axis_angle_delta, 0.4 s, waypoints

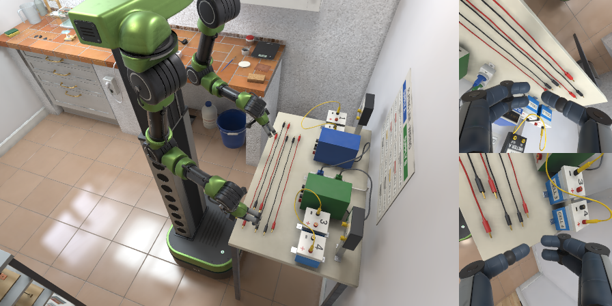R 370 -251 141, 57 17 -80, 82 -18 54, 15, tips 0 -17 130, 12 16 130, -12 15 130. L 309 228 146, 45 11 -89, -58 79 -19, 16, tips 0 17 130, 12 -16 131, -12 -16 131. Base. Camera 515 -781 1180, -26 60 -76, 94 35 -4

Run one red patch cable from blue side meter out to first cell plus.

right position: -0.2 -0.3 0.0; rotation: 0.87 0.09 -0.49 0.2; gripper: 1.5; thumb: 0.0 0.0 -0.1; index: 0.0 -0.1 0.0; middle: 0.0 0.0 0.0
left position: -0.2 -0.3 0.1; gripper: 1.6; thumb: 0.0 0.2 0.0; index: 0.0 0.0 0.0; middle: 0.0 0.0 0.0
base: 2.2 3.4 -1.8
